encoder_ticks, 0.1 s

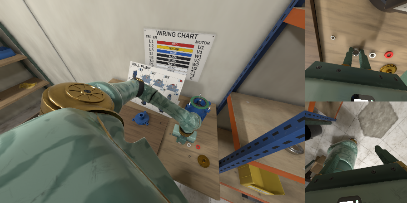R joints -10 43 -19 127 69 -113 81, 258 -288 -13, 0 -1 -100, -12 -99 1, 110. L joints 60 42 -88 109 85 -94 130, 376 174 13, 0 0 -100, 53 -85 0, 20. Torso joints 362. Base. Head 55 46. Camera 103 66 600, 40 57 -72, 82 -57 0
1930,2536,1832,3491,2831,758,2968,110,2727,2526,1048,3293,3020,979,3530,20,362,0,0,2048,2674,2571

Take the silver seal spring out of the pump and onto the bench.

1930,2536,1832,3491,2831,758,2968,110,2728,2525,1048,3295,3021,978,3532,32,362,0,0,2048,2674,2571
